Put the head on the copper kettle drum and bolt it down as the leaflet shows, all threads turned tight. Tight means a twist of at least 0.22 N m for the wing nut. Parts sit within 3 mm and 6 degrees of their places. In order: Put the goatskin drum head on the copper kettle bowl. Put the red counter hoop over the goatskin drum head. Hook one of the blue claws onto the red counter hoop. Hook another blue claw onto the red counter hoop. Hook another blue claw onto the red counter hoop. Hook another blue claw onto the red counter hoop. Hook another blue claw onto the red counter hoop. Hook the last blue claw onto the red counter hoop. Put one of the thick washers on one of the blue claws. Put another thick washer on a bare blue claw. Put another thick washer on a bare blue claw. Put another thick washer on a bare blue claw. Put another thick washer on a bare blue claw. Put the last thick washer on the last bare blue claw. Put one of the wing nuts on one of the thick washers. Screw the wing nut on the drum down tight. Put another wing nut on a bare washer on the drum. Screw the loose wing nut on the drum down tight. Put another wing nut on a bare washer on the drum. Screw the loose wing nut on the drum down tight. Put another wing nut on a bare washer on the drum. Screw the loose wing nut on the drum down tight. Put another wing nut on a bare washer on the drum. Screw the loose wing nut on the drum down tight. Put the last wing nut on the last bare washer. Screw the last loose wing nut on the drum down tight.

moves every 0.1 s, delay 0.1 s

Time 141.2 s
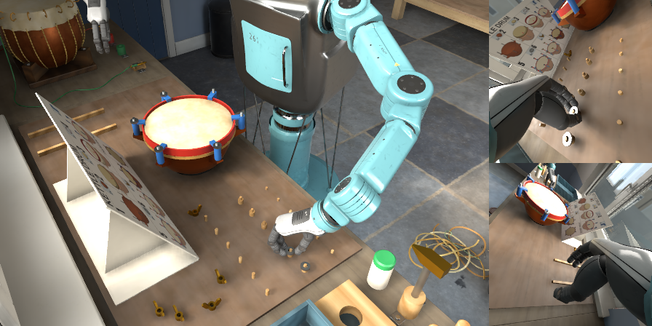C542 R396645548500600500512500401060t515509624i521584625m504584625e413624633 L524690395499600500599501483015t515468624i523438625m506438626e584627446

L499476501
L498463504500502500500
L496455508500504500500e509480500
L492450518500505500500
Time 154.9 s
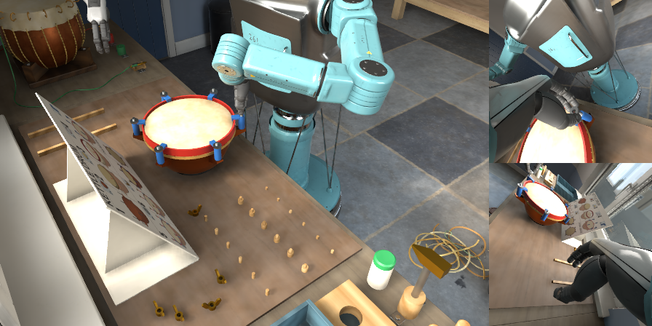C542 R396645548500600500512500401060t515509624i521584625m504584625e412624633 L496654478500600500500500400013t515467624i524440625m506439625e560617442

L501505498
L501504499
L500504500
L500505501
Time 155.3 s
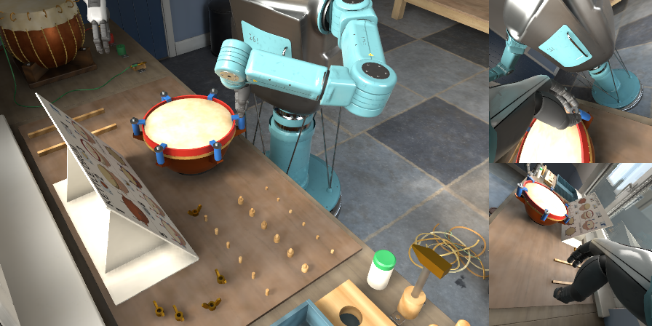C542 R396645548500600500512500401060t515509624i521584625m504584625e412624633 L497655477498600502500502400013t515467624i524440625m506439625e562618442

L500506500
L500506500
L500505500
L500504500
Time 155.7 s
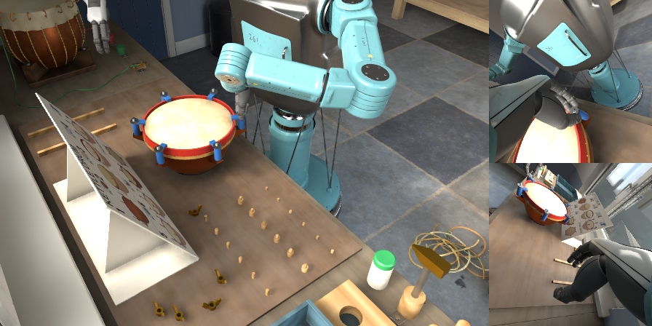C542 R396645548500600500512500401060t515509624i521584625m504584625e412624633 L497658477499600502500502400013t515467624i524440625m506439625e562620442

hold
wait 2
Ri500502501 L500500500
Rt500495501i500507501m500503500
Rt500487501i501513501m501511501
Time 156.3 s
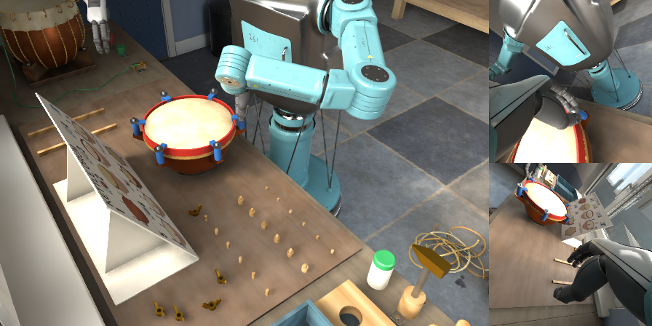C542 R396645548500600500512500401060t515509624i522585626m504584625e412624633 L497659477499600502500502400013t515467624i524440625m506439625e562620442

Rt500482500i502518499m502517501
Rt500484498i502512499m502518500
Ri501508498 Lt500494498i499504499
hold
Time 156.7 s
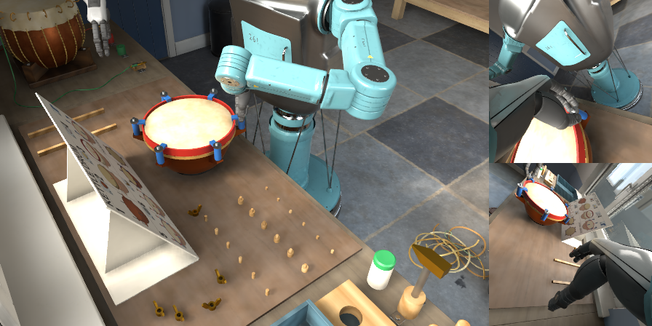C542 R396645548500600500512500401096t515491624i523603625m506603626e412624633 L497659477499600502500502400013t515467624i524440625m506439625e562620442

Rm500502499
hold
hold
R499503493t500509501i500492501m500496500 Lt500496499i499502499m500502499
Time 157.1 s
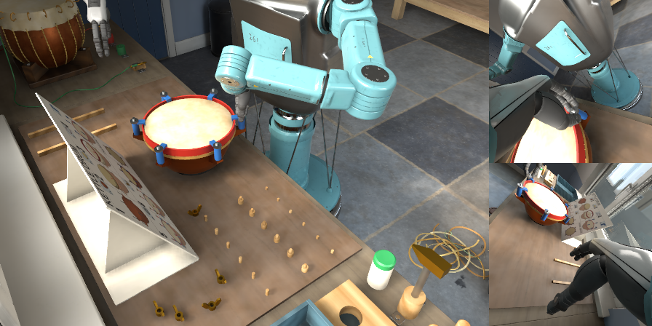C542 R396645548500600500512500401096t515488623i523606624m506606625e412624633 L497659477499600502500502400013t515467624i524440625m506439625e562620442

R498505486500501500500t500515501i500486501m500490500 L500499500t500499500i500501500m500501500
R498508479500502500500t500516501i500486501m500488500 L500492500t500501500i500499500m500499500
R498510474500503500500t500513500i500488500m500488500 L500484500t500501500i500498500m500498500
R497512468500505500500t500513500i500488500m500488500 L500475498500498500500t500502500i500498500m500498500e501486499
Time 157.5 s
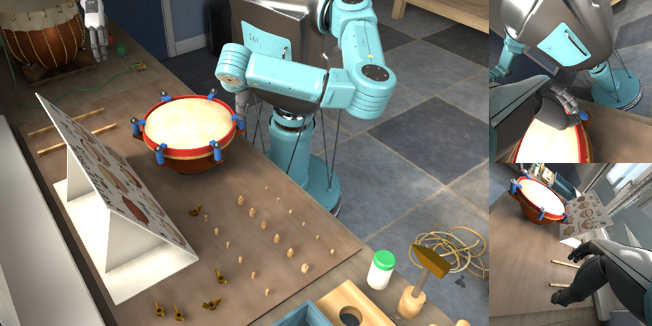C542 R395647542500600500510500401075t515503624i523591626m506596625e411627628 L497656477498600502500502400015t514469624i524439625m506438625e562620442

R496515463500507500500t500514500i500489500m500488500 L502471494500496500500t500503500i500497500m500497500
R495516459499509501500t500514500i500489500m500488500 L506472483500492500500t500506500i500493500m500494500
R495517457499510501500t500511500i500488500m500488500 L511477471500487500500t501505500i500494500m500496500
R496517456500511501500t500509500i500489500m500488500 L515488460500484499500t501503500m500497500
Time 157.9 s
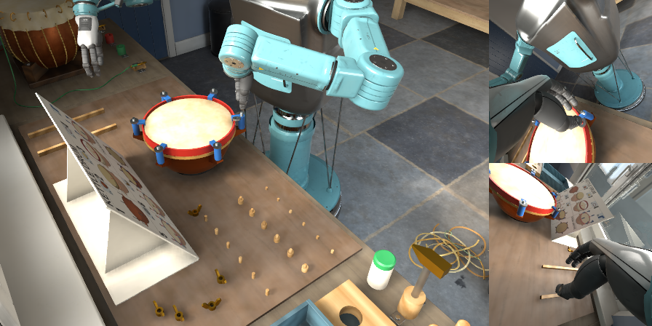C542 R393654526500600500499500400045t515519624i523577626m506581625e408632615 L498645473498600502509502400024t514473624i524434625m506433625e564614442

R496517456500511500500t500501500i500495500m500489500 L517500456500482499500
R495517456499512500500t500502500i500496500m500495500 L517507454500481499500e530500504
R495517456499513501500t500499500i500499500 L517510455500480499500
R495517456499513501500t500505499i500496499m500499499 L516511456499481499500
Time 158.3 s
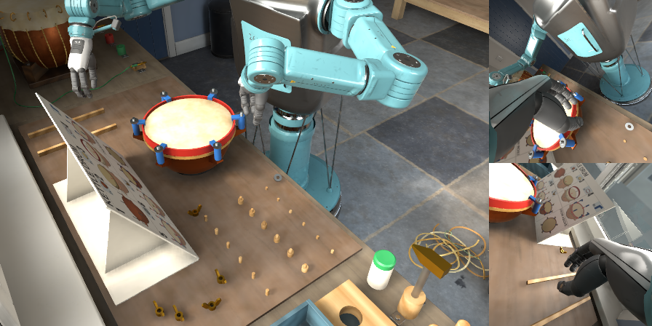C542 R390661507501600500483500402031t515523624i523569626m506570625e408635599 L505645454499600502535502406028t515475624i524432625m506432625e576613442

R495518457500512501500t500501500i500499500m500498500 L515512458499482500500
R495519457500512501500t500503500i500498500m500498500 L513511463499485500500
R496519458499511501500t501508498i500496499m500496499 L512512468499488500500
R496520460499510500500t500501500i500499500m500499500 L510513474499491499500
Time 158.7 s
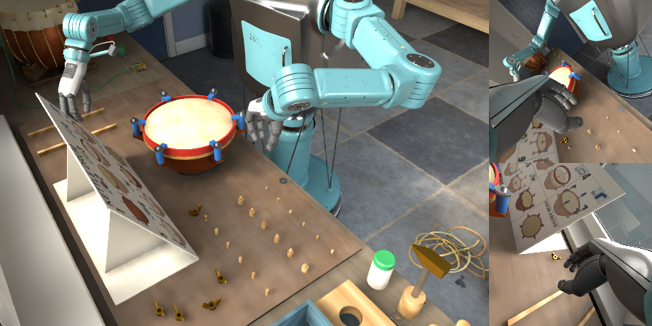C542 R388668489500600501466501406026t515526624i523567625m506568625e412637581 L510650437499600501557501418028t515475624i524432625m506432625e583615444

R496520463499509500500i500502500 L507514480500493499500
R497519468499508501500t499496501 L504514488500495500500
R499518473500506501500 L503513493499497500500
R500517479500504501500 L502508497499498500500
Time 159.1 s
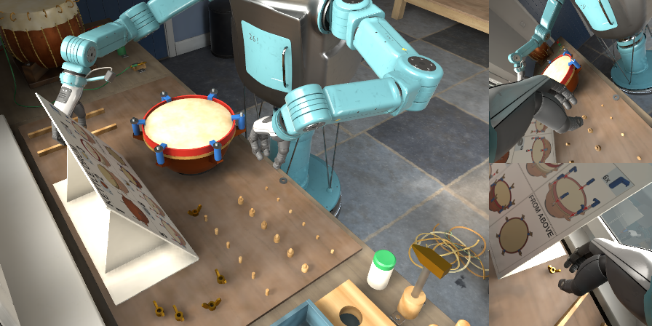C542 R386677474500600500454500411025t515527624i523567625m506567625e419636565 L513656429499600501564501423028t515475624i524432625m506432625e585616444

R500516484499503501500
R500515490499502500500 L499500501500500500500
R501512495500502500500
R501507498
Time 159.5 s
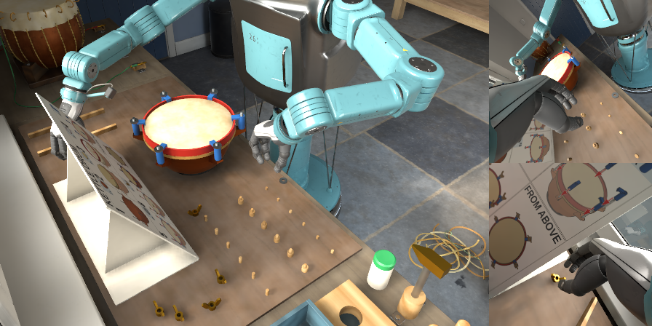C542 R386683468500600500451500413026t515526624i523568625m506567625e425636557 L513657429500600500565500424028t515475624i524432625m506432625e586617444

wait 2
R500500500
hold
Lt500501500i499498500m500501499
Lt500509502i499489502m500509494
Lt500522502i497477502m499519478
